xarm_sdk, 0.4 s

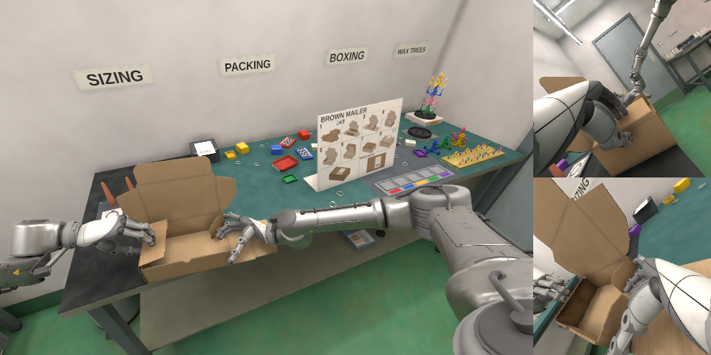R 618 -86 855, -4 96 -26, 99 0 -15, 104, tips 6 -29 124, 24 144 111, 8 87 135, -5 87 130. L 640 117 904, -7 -61 -79, 8 78 -62, 33, tips 14 -26 134, 25 -75 135, 7 -75 136, -11 -44 71. Base. Head -23 37. Camera 133 -32 1447, 74 -31 -60, -39 -92 0
right.set_servo_cartesian([618.3, -86.3, 854.6, -149.9, -72.5, 60.9])
right.set_gripper_position(850)
right.move_thumb(6.4, -29.4, 124.2)
right.move_index(24.5, 143.8, 110.9)
right.move_middle(7.8, 86.8, 135.1)
right.move_ring(-5.4, 86.6, 130.1)
left.set_servo_cartesian([640.0, 116.9, 903.7, -141.8, -0.1, 174.0])
left.set_gripper_position(273)
left.move_thumb(14.5, -25.7, 133.9)
left.move_index(24.6, -75.1, 135.5)
left.move_middle(6.9, -75.3, 135.7)
left.move_ring(-10.7, -43.7, 71.3)
base.move(0.0, 0.0, 0.0)
head.move(-22.7, 36.9)

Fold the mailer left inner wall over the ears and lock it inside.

right.set_servo_cartesian([615.7, -87.8, 841.9, -143.9, -70.8, 55.1])
right.move_thumb(6.1, -28.2, 124.9)
right.move_index(24.5, 141.9, 111.6)
right.move_middle(6.8, 86.1, 135.6)
right.move_ring(-12.3, 85.3, 130.1)
left.set_servo_cartesian([643.9, 112.1, 896.7, -157.9, -0.1, 173.9])
left.set_gripper_position(240)
left.move_thumb(15.7, -30.6, 133.8)
left.move_index(24.6, -75.3, 135.4)
left.move_middle(6.0, -74.5, 134.7)
left.move_ring(-10.6, -43.7, 71.4)
base.move(-0.1, 0.0, 0.0)
